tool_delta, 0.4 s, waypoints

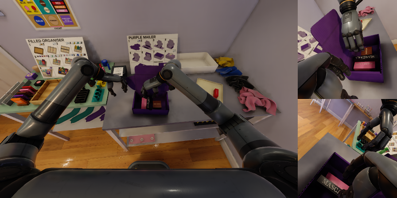R 6 476 386, -1 100 0, -100 -1 4, 26, tips 17 26 124, 25 69 125, 6 68 125, -14 68 121. L -173 441 389, 9 99 -14, -84 0 -55, 47, tips 17 -15 123, 26 -78 124, 6 -79 125, -15 -79 121. Base. Head 0 53. Camera 590, 0 80 61, 100 0 0

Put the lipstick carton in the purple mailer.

R507348485500501514503t500498500i500500500m500500500r500502500 L500499499500500500500t500500500i500500500r500500500 B500500500
